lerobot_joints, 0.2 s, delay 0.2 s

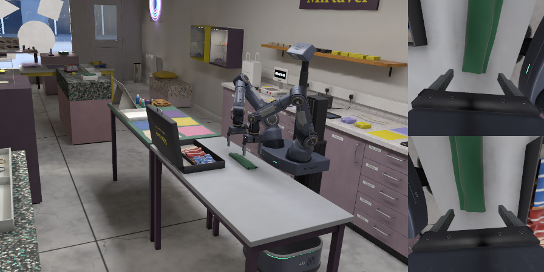R joints 19 31 49 118 -48 62 -30, 370 -120 951, 0 0 -100, 100 -2 0, 105. L joints -5 31 29 116 -39 56 -28, 362 63 949, 0 0 -100, -100 -2 0, 105. Torso joints 518. Base. Camera 1629 2016 1774, -41 -86 -30, -91 42 4
{"right_j1.pos": 19.2, "right_j2.pos": 31.1, "right_j3.pos": 49.1, "right_j4.pos": 118.0, "right_j5.pos": -47.7, "right_j6.pos": 61.9, "right_j7.pos": -29.9, "right_grip.pos": 96, "left_j1.pos": -5.3, "left_j2.pos": 30.5, "left_j3.pos": 29.4, "left_j4.pos": 115.8, "left_j5.pos": -39.0, "left_j6.pos": 56.0, "left_j7.pos": -28.4, "left_grip.pos": 96, "t1.pos": 518.1, "forward.pos": 0.0, "left.pos": 0.0, "turn_left.pos": 0.0}

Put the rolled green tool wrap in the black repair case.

{"right_j1.pos": 20.0, "right_j2.pos": 30.4, "right_j3.pos": 49.6, "right_j4.pos": 120.1, "right_j5.pos": -48.0, "right_j6.pos": 60.8, "right_j7.pos": -31.4, "right_grip.pos": 96, "left_j1.pos": -6.6, "left_j2.pos": 31.3, "left_j3.pos": 29.5, "left_j4.pos": 115.7, "left_j5.pos": -39.2, "left_j6.pos": 55.8, "left_j7.pos": -27.1, "left_grip.pos": 96, "t1.pos": 518.2, "forward.pos": 0.0, "left.pos": 0.0, "turn_left.pos": 0.0}
